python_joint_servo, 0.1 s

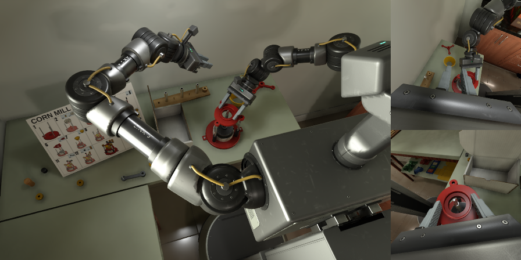R joints 81 13 -109 77 -35 34 -135, 484 47 193, -38 66 -65, 87 50 0, 70. L joints 101 44 -101 100 -35 23 -101, 584 126 405, 13 -76 -64, -98 -17 0, 23. Torso joints 872. Base. Camera -78 373 1128, 47 -15 -87, -27 -96 2
right.servo_j([1.406, 0.222, -1.909, 1.352, -0.604, 0.602, -2.359])
right.gripper.move(0.070)
left.servo_j([1.754, 0.769, -1.766, 1.749, -0.617, 0.399, -1.758])
left.gripper.move(0.023)
torso.move(0.872)
base.move(0.000, 0.000, 0.000)

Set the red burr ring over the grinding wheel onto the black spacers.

right.servo_j([1.400, 0.223, -1.911, 1.347, -0.599, 0.604, -2.365])
right.gripper.move(0.058)
left.servo_j([1.755, 0.770, -1.765, 1.751, -0.617, 0.397, -1.758])
